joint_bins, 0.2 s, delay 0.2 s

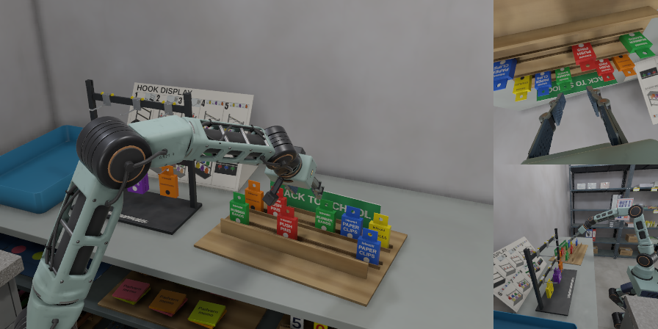R joints 45 20 20 92 29 31 -49, 662 -230 161, 72 2 -69, -2 100 1, 52. Torso joints 191. Base. Camera -437 -622 780, 81 41 -43, 45 -89 -1

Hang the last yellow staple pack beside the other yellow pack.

131 146 122 103 124 138 128 95 128 128 128 128
